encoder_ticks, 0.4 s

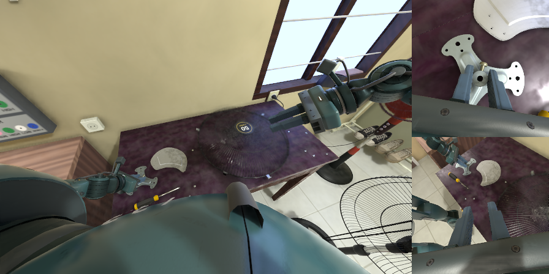R joints 113 60 -114 112 -39 48 -60, 420 -114 1132, 0 77 -64, 100 0 0, 24. L joints 0 80 -59 112 -7 -24 -99, 325 375 777, 56 -11 -82, -19 -98 0, 23. Torso joints 470. Base. Head 11 49. Camera 106 16 1395, 65 13 -75, 20 -98 0
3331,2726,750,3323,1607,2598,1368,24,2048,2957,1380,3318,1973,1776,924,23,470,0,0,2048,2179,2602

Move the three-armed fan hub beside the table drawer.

3331,2724,750,3322,1607,2598,1368,24,2045,2939,1379,3296,1961,1782,926,13,470,0,0,2048,2179,2600
